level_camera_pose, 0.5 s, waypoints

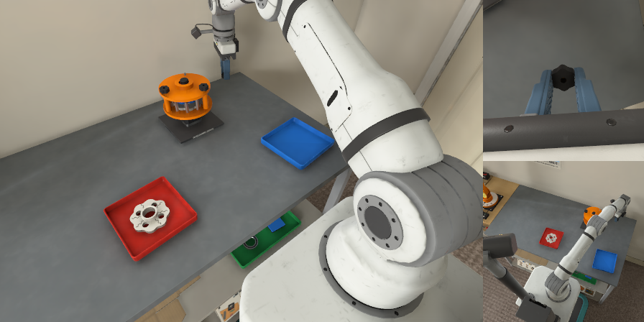R -54 449 861, 0 100 0, -30 0 95, 23. Base. Camera 541, 0 72 70, 100 0 0
R487612465500600500470500595023 B500500500

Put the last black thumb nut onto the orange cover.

R475585456500600500403500525014
